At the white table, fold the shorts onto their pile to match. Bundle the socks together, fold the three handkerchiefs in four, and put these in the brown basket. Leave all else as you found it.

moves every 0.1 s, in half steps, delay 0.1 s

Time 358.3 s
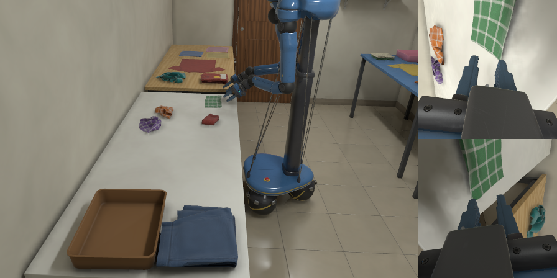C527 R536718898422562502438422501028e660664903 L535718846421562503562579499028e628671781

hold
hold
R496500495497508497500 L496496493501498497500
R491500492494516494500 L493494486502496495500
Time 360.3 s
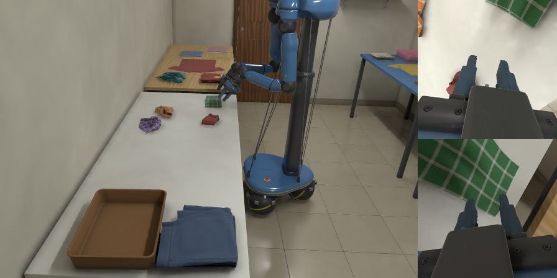C527 R526720888454587520443454568035e629672903 L526711824440580498578559522034e631672786

R486502484487528486500 L490492470505492490500
R486502484485528488500 L488490470505492490500
R488502483487526487500 L488490470505492490500
R488502483487526487503 L490492472505492490503
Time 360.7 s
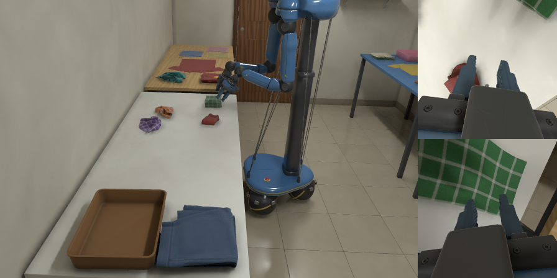C527 R523721884468593519455468583035e618672899 L524709818447585499581551529034e628672789

R488502483487526487500 L490490472506492492500
R488502485487524487504 L491490474504492492500
R488500485488524489500 L489492474503492490500
R488500485488524489500 L490492476505494490500
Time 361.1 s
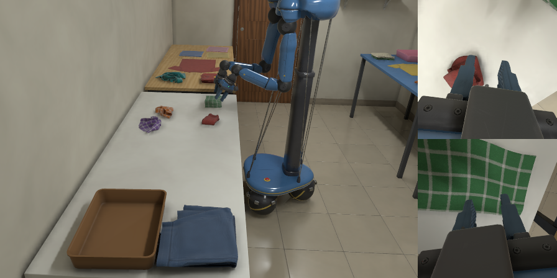C527 R521721880480597515470480593039e609672896 L521707811453588499582544536037e625672791

R488500485488522489500 L492492475504494492500
R490500484490520491500 L492492477504494492500
R491500486490520491500 L493494479504494492503
R491500486490518491503 L491492480504494492500
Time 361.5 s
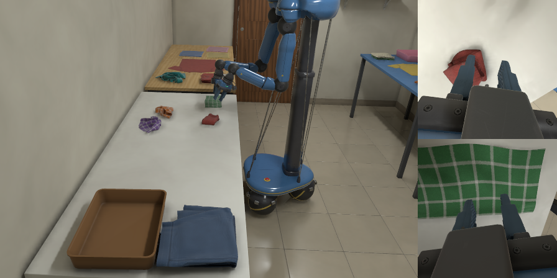C527 R518721877490599510485489598039e601670894 L519706806459591500583537541037e620673792

R491500486491518492500 L491492480504494492500
R492500488491518492500 L494494481504494492500
R492500488491516492500 L494494481502494495500
R492500488491516492500 L494494483502496495500
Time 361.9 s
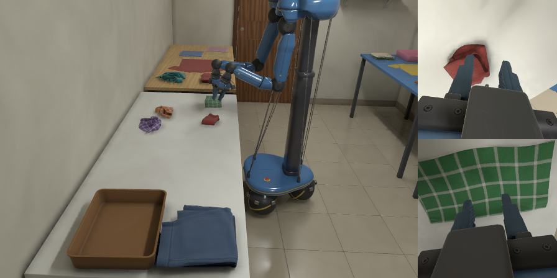C527 R516721874497600503499497600042e595668893 L518704802464593501583532546040e615672793

L497496491
hold
L500500500500498500500
hold
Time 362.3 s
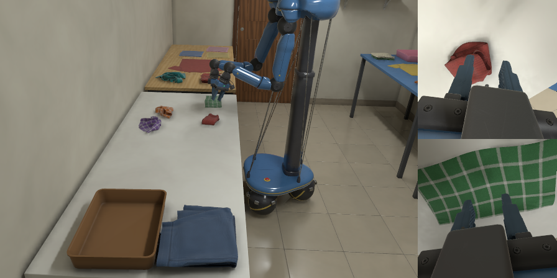C527 R515722873500600500504500600042e592668893 L517704800466594501583530548040e613672793

hold
R499510498
R497520499500498500500
R497526499500496500500
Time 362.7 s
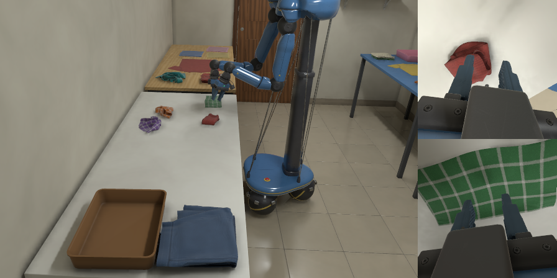C527 R515723873500600500504500600042e592668893 L517704800466594501583530548040e613672793

R497532499500494500503
R499534498500494500500
R500532500500494500500
R498528501
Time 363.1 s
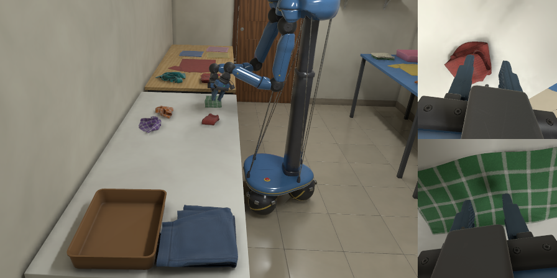C527 R515730872500600500500500600045e592667892 L517704800466594501583530548040e613672793

R498522501498496501500
R500512500
hold
R502502499500500500495
